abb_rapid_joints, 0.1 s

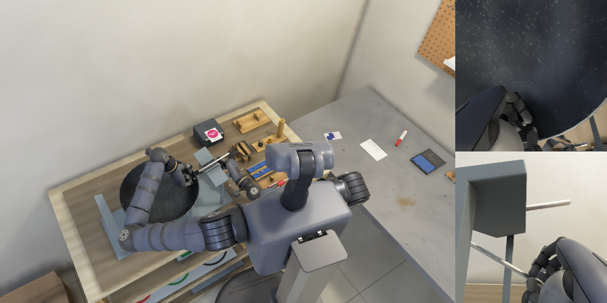R joints 19 15 -63 89 -83 -36 139, 537 88 107, 63 65 -42, 66 -17 74, 0, tips 18 40 105, 19 55 107, 7 45 63, -11 43 56, -22 42 51. L joints 37 53 -35 106 89 -91 160, 482 204 179, 27 -83 -49, 46 -33 82, 4, tips 18 -33 106, 18 -61 108, 6 -43 74, -10 -40 66, -22 -40 59. Torso joints 729. Base. Camera -417 386 1478, 58 -22 -78, -33 -94 2
T_ROB_R: MoveAbsJ [19.5,14.8,-62.9,88.9,-83.3,-35.8,139.4], vmax, fine, tool0;
T_ROB_R: g_MoveTo 0.0;
T_ROB_R: Set_thumb [17.8,40.2,105.3];
T_ROB_R: Set_index [19.0,54.9,107.3];
T_ROB_R: Set_middle [6.9,44.9,62.9];
T_ROB_R: Set_ring [-10.5,43.1,56.3];
T_ROB_R: Set_little [-22.1,42.0,51.2];
T_ROB_L: MoveAbsJ [37.2,53.2,-35.2,106.3,88.6,-91.3,160.0], vmax, fine, tool0;
T_ROB_L: g_MoveTo 4.2;
T_ROB_L: Set_thumb [17.7,-33.1,106.4];
T_ROB_L: Set_index [18.4,-61.1,107.7];
T_ROB_L: Set_middle [6.0,-43.4,73.7];
T_ROB_L: Set_ring [-10.1,-40.0,65.7];
T_ROB_L: Set_little [-21.9,-39.8,58.9];
Set_torso [728.9];
Set_base [0.0,0.0,0.0];

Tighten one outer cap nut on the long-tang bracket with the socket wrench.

T_ROB_R: MoveAbsJ [21.5,13.1,-68.1,83.1,-94.6,-46.5,150.1], vmax, fine, tool0;
T_ROB_R: Set_thumb [21.8,64.9,87.5];
T_ROB_R: Set_index [27.0,24.9,75.3];
T_ROB_R: Set_ring [-9.9,42.5,55.8];
T_ROB_R: Set_little [-21.7,42.1,51.2];
T_ROB_L: MoveAbsJ [38.0,52.0,-35.0,103.2,92.2,-93.5,163.6], vmax, fine, tool0;
T_ROB_L: g_MoveTo 4.3;
T_ROB_L: Set_thumb [18.1,-33.1,106.4];
T_ROB_L: Set_index [18.4,-60.9,107.6];
T_ROB_L: Set_middle [6.0,-43.6,73.9];
T_ROB_L: Set_ring [-10.1,-40.0,65.6];
T_ROB_L: Set_little [-20.9,-38.8,59.7];
